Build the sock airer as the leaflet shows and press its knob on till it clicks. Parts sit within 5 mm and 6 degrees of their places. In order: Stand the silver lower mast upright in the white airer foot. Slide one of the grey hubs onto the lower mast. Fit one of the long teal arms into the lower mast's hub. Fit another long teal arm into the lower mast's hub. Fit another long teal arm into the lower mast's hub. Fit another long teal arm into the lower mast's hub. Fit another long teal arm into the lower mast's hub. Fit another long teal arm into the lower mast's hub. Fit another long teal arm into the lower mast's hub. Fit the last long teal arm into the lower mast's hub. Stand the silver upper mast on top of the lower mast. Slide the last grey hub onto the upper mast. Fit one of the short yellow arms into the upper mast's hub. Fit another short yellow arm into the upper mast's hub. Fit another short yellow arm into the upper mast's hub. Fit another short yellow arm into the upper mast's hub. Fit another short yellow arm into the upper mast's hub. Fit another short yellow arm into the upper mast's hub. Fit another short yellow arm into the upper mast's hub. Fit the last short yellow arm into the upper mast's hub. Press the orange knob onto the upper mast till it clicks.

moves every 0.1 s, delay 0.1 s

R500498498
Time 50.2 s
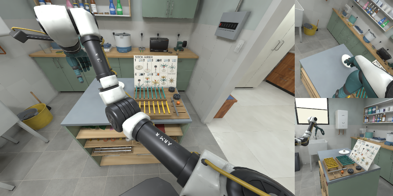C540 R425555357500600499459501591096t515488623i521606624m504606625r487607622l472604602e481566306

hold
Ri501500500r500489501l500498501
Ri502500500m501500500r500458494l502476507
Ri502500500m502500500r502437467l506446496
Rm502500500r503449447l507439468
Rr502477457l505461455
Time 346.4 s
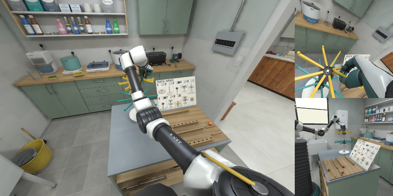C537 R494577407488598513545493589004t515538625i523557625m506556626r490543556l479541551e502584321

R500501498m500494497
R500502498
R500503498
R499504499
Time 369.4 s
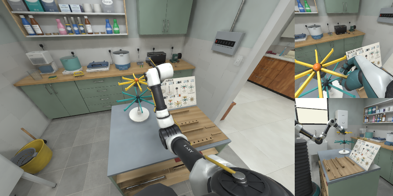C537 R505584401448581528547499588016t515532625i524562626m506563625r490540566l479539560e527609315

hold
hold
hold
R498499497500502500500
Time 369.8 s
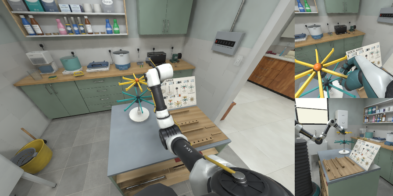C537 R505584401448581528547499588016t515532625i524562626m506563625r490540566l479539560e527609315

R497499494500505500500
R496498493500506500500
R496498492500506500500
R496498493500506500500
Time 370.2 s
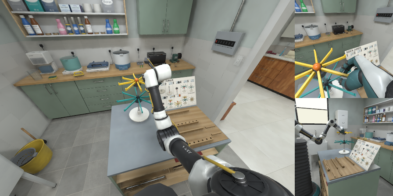C537 R504584400450581531553500585016t515532625i524562626m506563625r490540566l479539560e523609314

R496498493500506500500
R496498494500506499500
R496498494500505499500
R497498495500504500500
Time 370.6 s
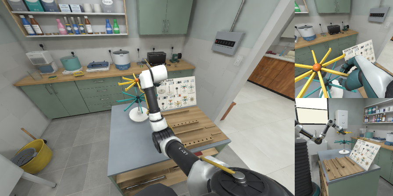C537 R503584398453581536560499580016t515532625i524562626m506563625r490540566l479539560e517610312

hold
R500498500500499500500
R502499502500496500500
R503498504500494500500
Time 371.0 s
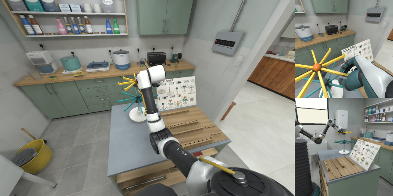C537 R503584398453581536561500579016t515532625i524562626m506563625r490540566l479539560e518610312

R504498504500493500500
R503498503501493500500
R501498501
R500498500500498500500
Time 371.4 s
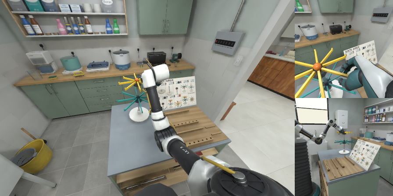C537 R504584399450581532553499585016t515532625i524562626m506563625r490540566l479539560e523609314

hold
hold
hold
hold
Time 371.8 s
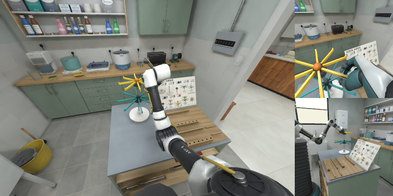C537 R504584400450581531552500585016t515532625i524562626m506563625r490540566l479539560e523609314

R500492498t500493500i500507500m500506500
R500485497
R504479496501501501500
R510477493502502501500m500502500
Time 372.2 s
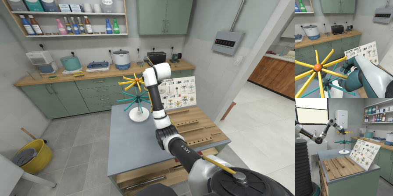C537 R505582400450581531552500585025t515527625i524567626m506567625r490540566l479539560e523608315

R523482487502504502500
R534492483502506502500
R539508485501507501500
R538521489500507500500
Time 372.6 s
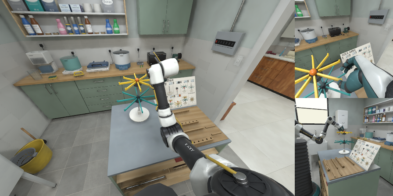C537 R516576395450578537559498581029t515525625i524569626m506569625r490540566l479539560e537609316

R536527493499507500500
R534529494499507500500
R533530494499507499500
R532529494499507499500
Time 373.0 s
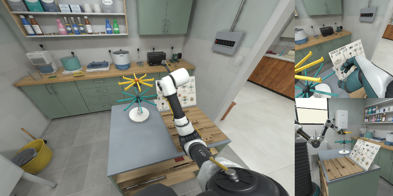C537 R530587392454578541566499575029t515525625i524569626m506569625r490540566l479539560e554614309

R528525495499506499500
R524522496499506499500
R518516496499505499500
R513512497499504499500
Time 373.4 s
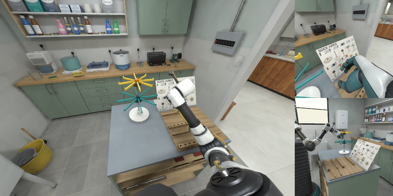C537 R542599391459580544573500569029t515525625i524569626m506569625r490540566l479539560e574614299

R508507498
R504504499
R501501499500501499500
hold
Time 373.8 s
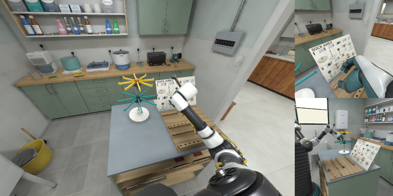C537 R547603390461580545575500566029t515525625i524569626m506569625r490540566l479539560e581612295

R499498500500500500500
hold
hold
hold
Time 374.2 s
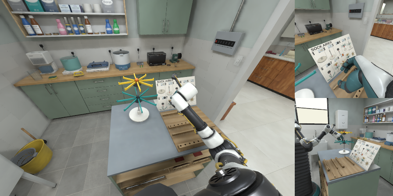C537 R547603390461581545575500566029t515525625i524569626m506569625r490540566l479539560e582612295

hold
R498498499
R497498500
hold
hold
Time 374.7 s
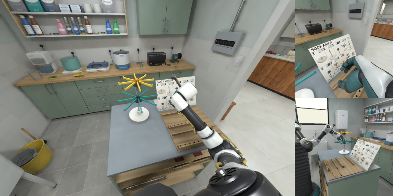C537 R547603390461581545575499566029t515525625i524569626m506569625r490540566l479539560e581612295

hold
R499499499
hold
hold
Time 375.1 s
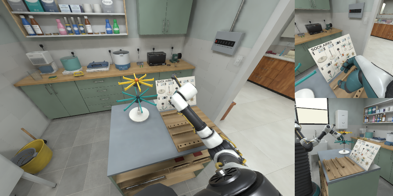C537 R547603390461581545575500566029t515525625i524569626m506569625r490540566l479539560e581612295

hold
hold
hold
hold
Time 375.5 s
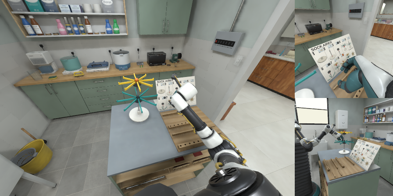C537 R547603390461581545575500566029t515525625i524569626m506569625r490540566l479539560e581612295

done
